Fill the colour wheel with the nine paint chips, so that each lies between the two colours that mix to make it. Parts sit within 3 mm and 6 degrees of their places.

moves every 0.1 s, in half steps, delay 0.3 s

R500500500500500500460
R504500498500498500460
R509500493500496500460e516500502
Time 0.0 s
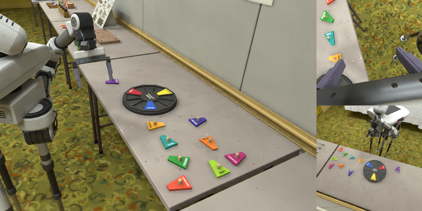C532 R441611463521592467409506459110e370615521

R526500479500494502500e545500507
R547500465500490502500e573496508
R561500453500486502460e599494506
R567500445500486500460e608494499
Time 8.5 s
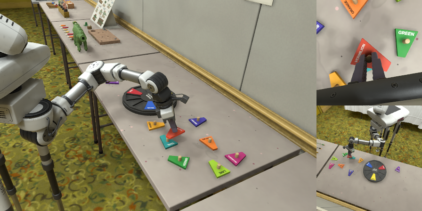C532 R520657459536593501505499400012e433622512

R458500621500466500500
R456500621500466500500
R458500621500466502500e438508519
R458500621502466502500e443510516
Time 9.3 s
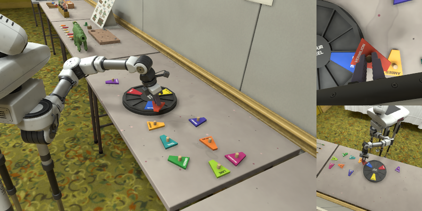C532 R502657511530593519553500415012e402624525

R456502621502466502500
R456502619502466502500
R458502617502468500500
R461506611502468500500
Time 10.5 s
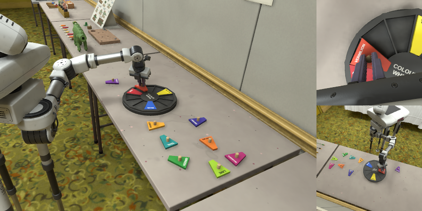C532 R480665569512593534594500466012e388627527

R496502502500498500500
R494502505
R492504505
R492504505
R494508503
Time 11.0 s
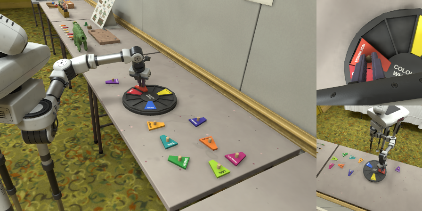C532 R480665570512593534594500467012e388628527

R498510500
R500512500
R500512500
R500512500
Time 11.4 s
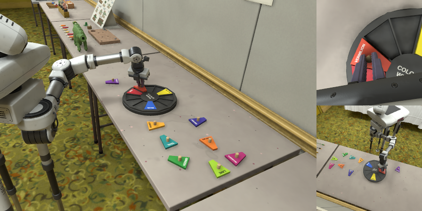C532 R479666571511593534595500468012e387628527

R500508500
R500504500
hold
hold
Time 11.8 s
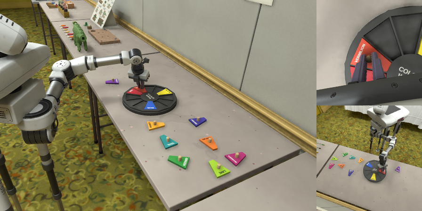C532 R479669571511593534595500467012e386629528

R500502500500500500519
hold
hold
hold
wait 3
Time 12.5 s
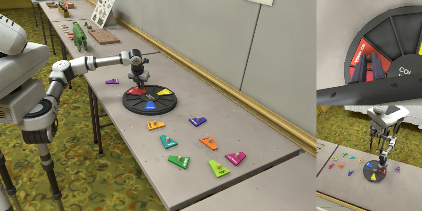C532 R479669571512593534595500468012e386630528

hold
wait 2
R500488500
R500476500
R502464496500504500500
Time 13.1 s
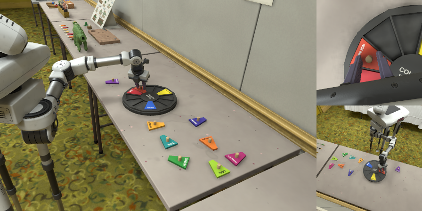C532 R479669571512593534595500468031e386630528

R505462487500508500500
R514472460500512500500
R525486431500516500500
R533494408500518500500
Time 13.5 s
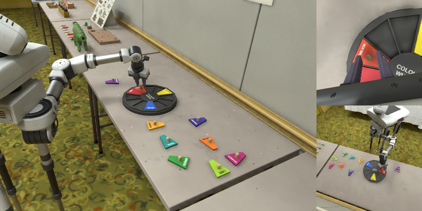C532 R479664570512593534594500466031e386628527

R537496394500520500500
R538498385500520500500
R538500383498518500500
R540500385498518500500
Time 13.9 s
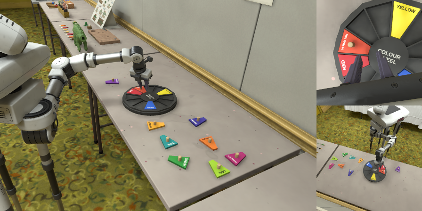C532 R485661554516593532589500455031e387625526

R540500385500518500500e540496496
R538500385500520500500
R538500385498520500500
R540500385498518500500
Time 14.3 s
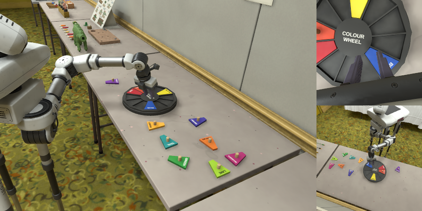C532 R493661530520593530582500443031e392623525

R540500385500518500500
R538500385500520500500
R538500385498520500500
R538500385498518500500
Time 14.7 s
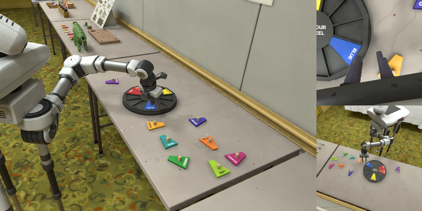C532 R502661505524593527573501432031e403621523

R540500385500518498500e579512472
R540500385500518498500e587528469
R538500385498520500500e584518461
R538500385500520500500e579500449
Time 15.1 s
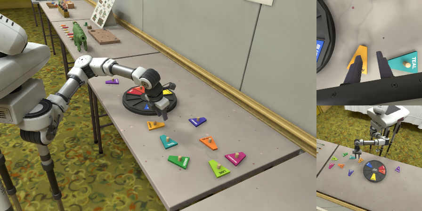C532 R510661480527593523563501422031e418618518

R538502385500518500500
R536508388500518500500
R535512394500518500500
R531516410500518500500
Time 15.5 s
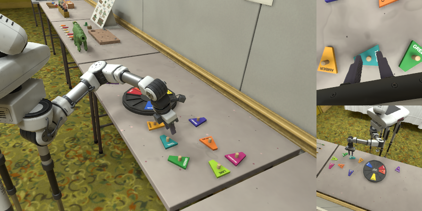C532 R518661455531593519551500414031e436621509

R523516429498518498500
R514512458498514498500
R506506479500508500500
R503502494
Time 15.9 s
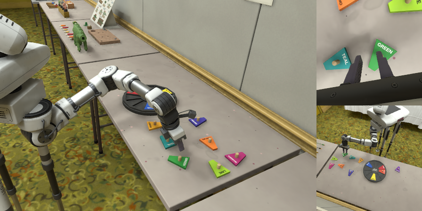C532 R526663434532594515540501408031e450621496

hold
hold
hold
R498514498
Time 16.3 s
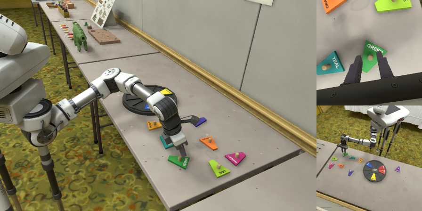C532 R527665430533593513535500406031e453622493

R496530498
R496538500498502500500
R498538500
R500528500
R500516500
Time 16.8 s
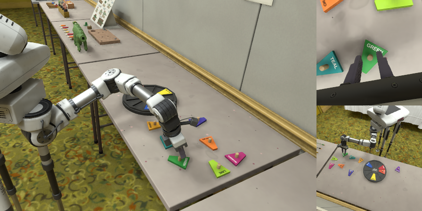C532 R527668430533593513535500406031e453623494

hold
hold
hold
R500500500500500500469
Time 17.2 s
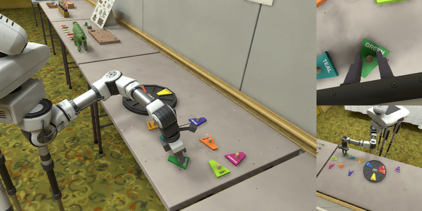C532 R527674430533594512534500406031e454626495

hold
hold
hold
hold
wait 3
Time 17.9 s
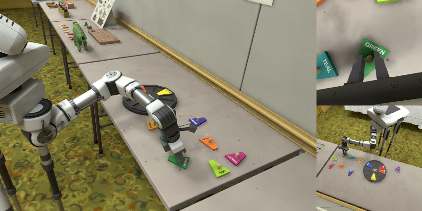C532 R527674430533594512534499406014e453626495

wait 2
R500480500
R500458502
R498438518
R496430539500502500500
R493444571500504500500
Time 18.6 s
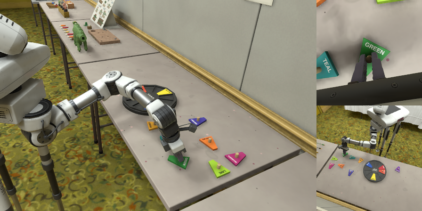C532 R527672430533594512534499406012e453626495

R490466598
R490486614500502500500e440516563
R488496618500504500500
R486500620
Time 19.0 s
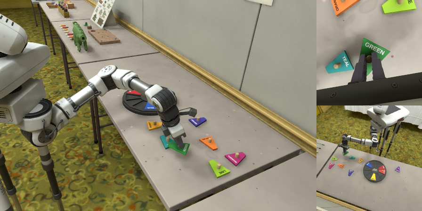C532 R525659438534594511533499405012e448621499

R486498620502504500500
R488500620
R488500620500502500500
R488500620500504500500
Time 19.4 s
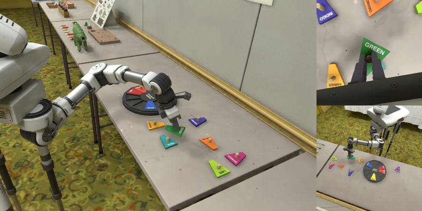C532 R523658463534593510530499405012e434624512

R487500622
R486502620500502500500
R488500620500504500500
R488500620
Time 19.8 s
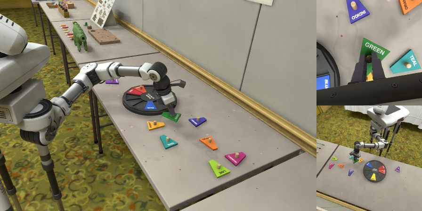C532 R520657489535593509528499404012e421628520

R488502618502502500500e475520513
R489506610502502500500
R490514596500504500500
R491524571
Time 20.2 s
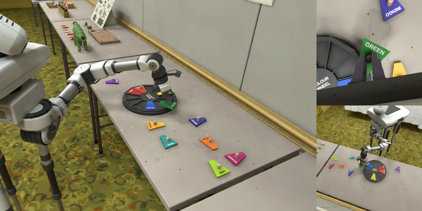C532 R517657515535593508525499403012e413632524

R495532545502502500500
R498528520502502500500
R501516506
hold
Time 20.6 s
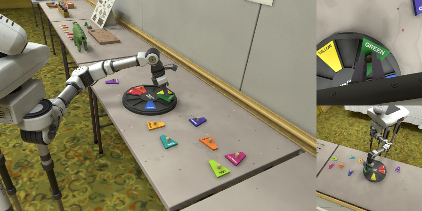C532 R515660535535593507523499403012e409636526

R500502500
hold
R500500500
hold
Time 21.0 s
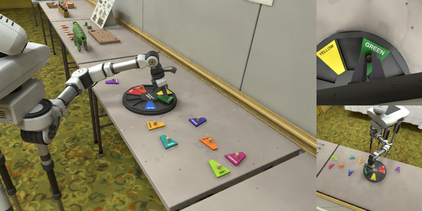C532 R515664538535593508522500402012e409638527

R500504500
R502510500498500502500
R502516500
R500518500
R500516500
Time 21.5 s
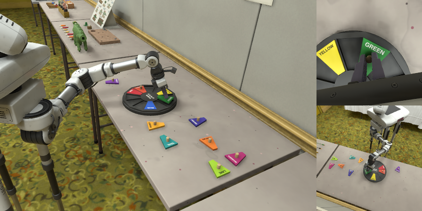C532 R515665538535593508522500402012e409639527

R500514500
hold
hold
hold
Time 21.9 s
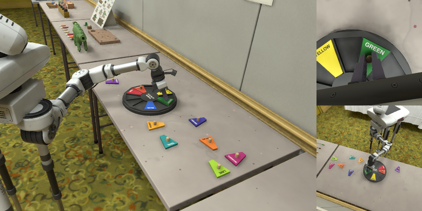C532 R515668538534594507522499403012e409640527

R500500500500500500519
hold
hold
hold
hold
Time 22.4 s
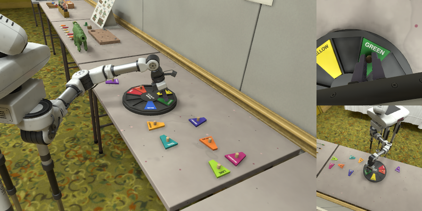C532 R515669538534594507522499403012e409641527

hold
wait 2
R500488500
R500476500
R502464498
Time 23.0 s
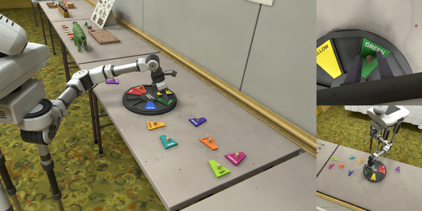C532 R515669538534594507522499403031e409641527

R509464491
R529472473
R549486453502498500500
R568496435
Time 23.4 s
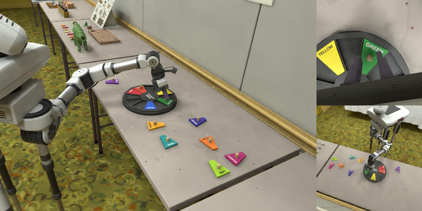C532 R515663538534594507522499403031e410638527

R578498423
R584500419
R584502419
R584508419502498498500
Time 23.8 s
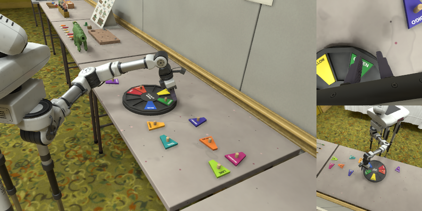C532 R527661527534594508523500403031e419635523

R580512423
R566516435
R549516451
R531512471
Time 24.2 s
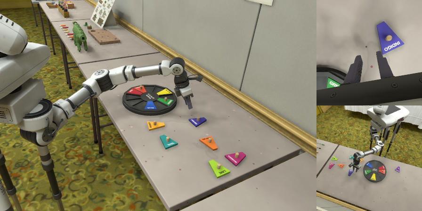C532 R545662509535593509524500403031e436633513

R517508486
hold
hold
hold
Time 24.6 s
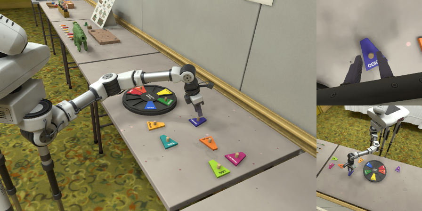C532 R554665500535593509524500403031e447634505

R500514500
R500528500
R500536500
R498534500
R498526500
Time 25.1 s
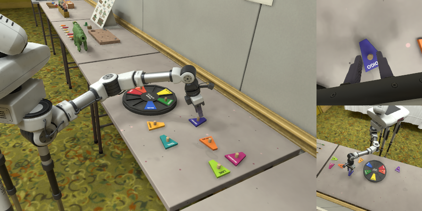C532 R555666500535593509524500403031e447634505

R500514500
R500506500
hold
hold
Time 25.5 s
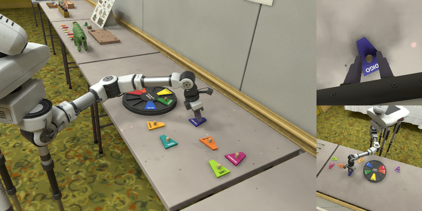C532 R554672500535593509524500403031e447638506

hold
R500500500500500500469
hold
hold
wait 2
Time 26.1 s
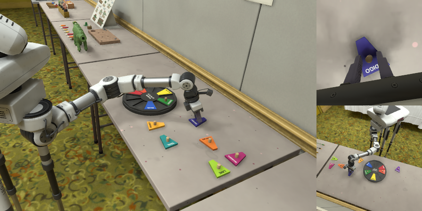C532 R554673500535593509524500403031e447638506

hold
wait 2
R500480500
R498458502500498500500
R485438506500492500500
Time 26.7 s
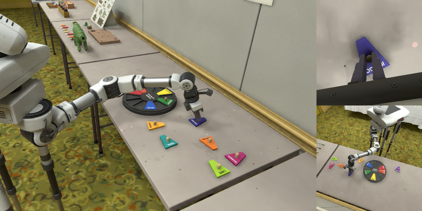C532 R554673500535593509524500403012e447638506

R467430513500486500500
R438442527500482500500
R413464535500480500500e431484549
R399486539500480500500
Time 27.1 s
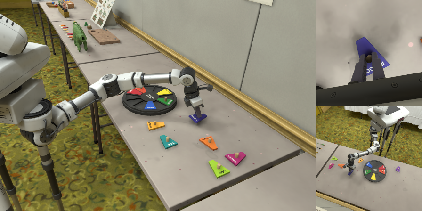C532 R553666501535593510527500404012e446634506

R394496539498480500500
R392500540498480500500
R392500541498480502500
R392500541500480502500
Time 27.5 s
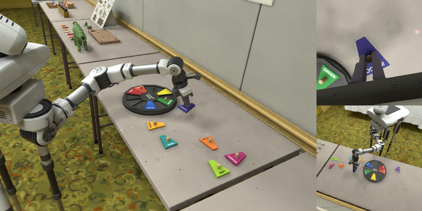C532 R537657507534593515540500408012e432630515

R392500540500478500500
R392502540498478500500
R394502539498480502500e405510518
R401508538500480502500
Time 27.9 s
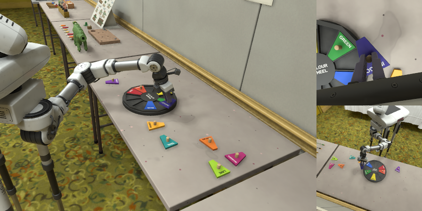C532 R514657516531593519553500415012e412629524

R413514533500480500500
R434526525498480500500
R457534515498482502500
R481530508500488502500
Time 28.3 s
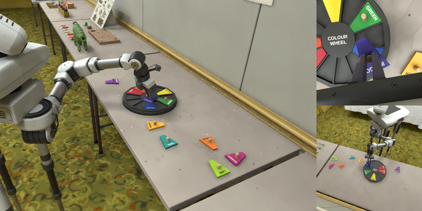C532 R491658524528593524565500424012e391630528

R492518503
R498508500
hold
hold
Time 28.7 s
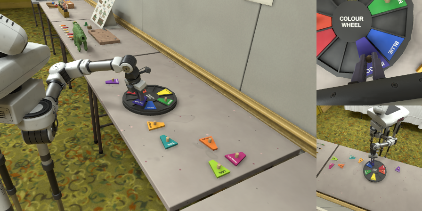C532 R481664528524593527574500433012e382633529

hold
R500504500
R500512500
R500516500
R500518500
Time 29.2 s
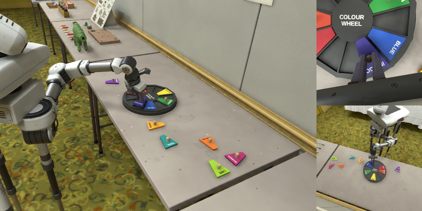C532 R481665528524593527574500433012e382633529

R500516500
R500514500
R500508500
hold
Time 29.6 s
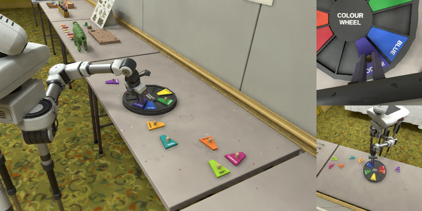C532 R481668528524593527574500433012e381635529

hold
R500500500500500500519
hold
hold
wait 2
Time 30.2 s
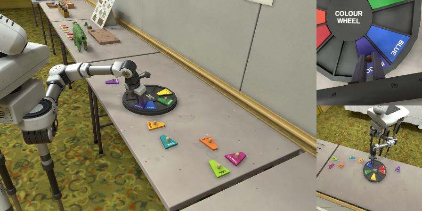C532 R481669528524593527574500433012e381636529

hold
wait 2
R500488500
R500476500
R504464496502502500500
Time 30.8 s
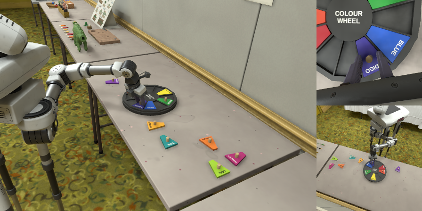C532 R481669528524593527574500433031e381636529

R507462489500506500500
R517472466500512502500
R528486441500516502500
R542494419500516500500
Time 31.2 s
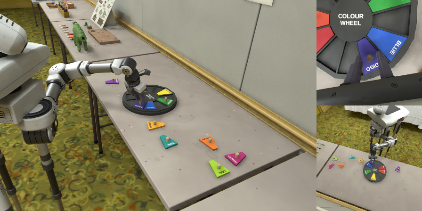C532 R481665527524593527574500433031e382633529

R547498407498516500500
R548500400498516500500
R550502400500516500500
R550502400500516500500
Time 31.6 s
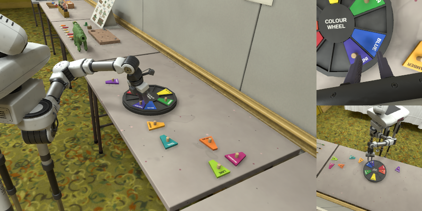C532 R487661516526593525567501426031e389630528

R550502400500516500500
R548500400500516500500
R548502400498516500500
R548508402498516500500
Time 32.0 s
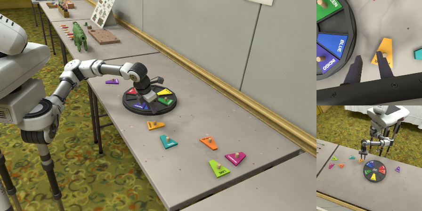C532 R498661495529593521558501418031e404627525

R547512407498516500500e579504466
R538516420500516500500
R530518439500514500500
R518512464500510500500
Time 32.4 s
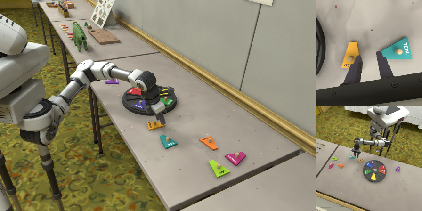C532 R508662473530594517548501412031e422624519

R508506483500506500500
hold
hold
R500500500
